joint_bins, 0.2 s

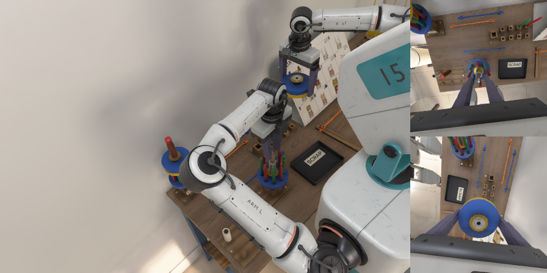R joints 130 30 -123 77 -55 89 -58, 521 -215 1036, 0 1 -100, 100 8 0, 109. L joints 124 19 -104 101 -59 82 82, 391 36 998, 0 0 -100, 10 -99 0, 35. Torso joints 297. Base. Camera -44 459 1806, 60 -28 -75, -59 -79 -17

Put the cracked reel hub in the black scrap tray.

128 128 128 129 128 128 128 197 124 127 124 132 123 122 131 69 128 128 128 128
